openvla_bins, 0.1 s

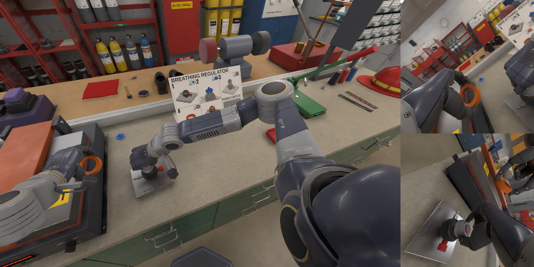R -216 129 620, -15 37 92, -93 27 -26, 20, tips 15 22 124, 15 71 125, 6 44 69, -10 40 61, -21 40 55. L -351 99 495, -9 33 94, 25 92 -30, 53, tips 15 -11 124, 24 -79 126, 6 -79 126, -10 -43 56, -22 -42 51. Base. Head -22 47. Camera 652, 0 -68 -73

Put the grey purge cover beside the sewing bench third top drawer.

138 120 126 128 132 132 14 128 128 128 128 128 128 128 128 127 128 128 128 128 128 127 128 128 128 128 128 128 100 128 128 128 128 128 128 128 128 128 128 128 128 128 128 128 128 128 128 128 128
